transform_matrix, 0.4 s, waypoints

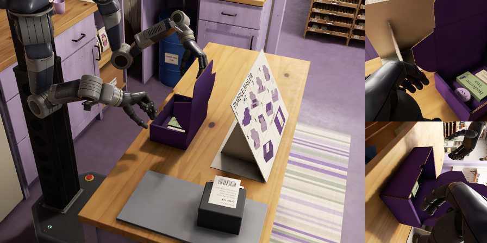R 439 -154 1015, 71 -3 -70, 6 100 3, 40, tips 15 19 125, 24 74 125, 6 74 125, -10 40 66, -22 39 60. L 474 175 1033, 0 -53 -85, -97 21 -13, 60, tips 15 -9 124, 21 -84 125, 4 -84 125, -12 -85 122, -27 -87 109. Base. Camera 897 -1153 1810, -26 77 -59, 94 35 4
right matrix: -0.696 0.063 0.715 0.439 0.064 0.998 -0.026 -0.154 -0.715 0.028 -0.699 1.015; gripper: 0.040; thumb: 0.015 0.019 0.125; index: 0.024 0.074 0.125; middle: 0.006 0.074 0.125; ring: -0.010 0.040 0.066; little: -0.022 0.039 0.060
left matrix: -0.244 -0.970 -0.002 0.474 -0.824 0.208 -0.527 0.175 0.511 -0.127 -0.850 1.033; gripper: 0.060; thumb: 0.015 -0.009 0.124; index: 0.021 -0.084 0.125; middle: 0.004 -0.084 0.125; ring: -0.012 -0.085 0.122; little: -0.027 -0.087 0.109
base: 0.000 0.000 0.000

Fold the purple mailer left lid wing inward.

right matrix: -0.591 0.055 0.805 0.479 -0.004 0.997 -0.072 -0.120 -0.807 -0.046 -0.589 0.986; ring: -0.010 0.041 0.066; little: -0.021 0.038 0.060
left matrix: -0.160 -0.966 -0.202 0.519 -0.572 0.258 -0.778 0.196 0.804 -0.009 -0.594 1.035; thumb: 0.015 -0.008 0.124
